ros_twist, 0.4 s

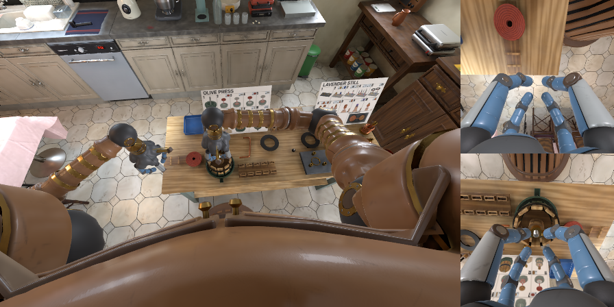R 449 20 1006, 1 1 -100, 69 73 1, 44, tips 0 -32 179, 31 0 179, 0 32 179, -32 0 179. L 417 326 996, 0 0 -100, -70 -71 0, 34, tips 0 27 179, 27 0 179, 0 -27 179, -27 0 179. Base. Camera 96 -5 1743, 42 -5 -91, -11 -99 0

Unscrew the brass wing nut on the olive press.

right_twist: {linear: {x: -0.004, y: -0.006, z: -0.005}, angular: {x: -0.01, y: 0.00, z: -0.05}}
right_gripper: {position: 0.044}
right_thumb: {thumb_x: 0.000, thumb_y: 0.000, thumb_z: 0.000}
right_index: {index_x: 0.000, index_y: 0.000, index_z: 0.000}
right_middle: {middle_x: 0.000, middle_y: 0.000, middle_z: 0.000}
right_ring: {ring_x: 0.000, ring_y: 0.000, ring_z: 0.000}
left_twist: {linear: {x: 0.000, y: 0.000, z: 0.000}, angular: {x: 0.00, y: 0.00, z: 0.00}}
left_gripper: {position: 0.034}
left_thumb: {thumb_x: 0.000, thumb_y: 0.000, thumb_z: 0.000}
left_index: {index_x: 0.000, index_y: 0.000, index_z: 0.000}
left_middle: {middle_x: 0.000, middle_y: 0.000, middle_z: 0.000}
left_ring: {ring_x: 0.000, ring_y: 0.000, ring_z: 0.000}
cmd_vel: {linear: {x: 0.000, y: 0.000}, angular: {z: 0.000}}
